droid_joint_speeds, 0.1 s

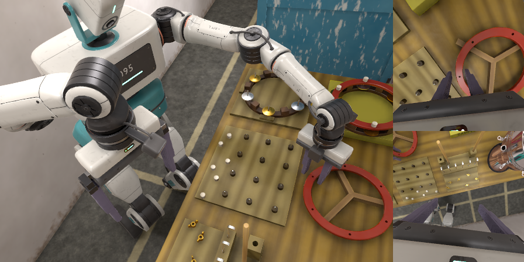R joints 140 29 -118 76 -49 101 -140, 470 -200 318, 0 0 -100, 0 -100 0, 128. L joints 93 15 -105 35 -77 84 -73, 643 222 23, 0 0 -100, 100 -4 0, 42. Torso joints 244. Base. Camera 782 -298 820, -50 41 -76, 72 69 -11

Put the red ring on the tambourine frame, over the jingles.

[0.00, 0.00, 0.00, 0.00, 0.00, 0.00, 0.00, 0.00, 0.00, 0.00, 0.00, 0.00, 0.00, 0.00, 0.00, 0.93, 0.000, 0.000, 0.000, 0.00]
